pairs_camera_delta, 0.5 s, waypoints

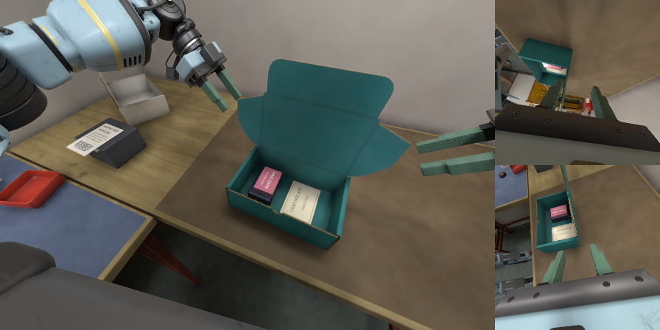R 302 -13 302, -64 22 74, 45 -67 59, 46. L -43 -160 446, 60 72 35, 45 -67 60, 53. Base. Head 13 48. Camera 393, 0 -66 -75

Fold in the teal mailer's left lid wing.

R: position x=+0 y=+0 z=+0 rotation rx=+0.0 ry=+0.0 rz=-0.4 | L: position x=+35 y=-6 z=+6 rotation rx=+0.3 ry=+0.0 rz=+0.1 | base forward=-1 left=+0 turn_left=+0.0 | head pan=+0.1 tilt=+0.0
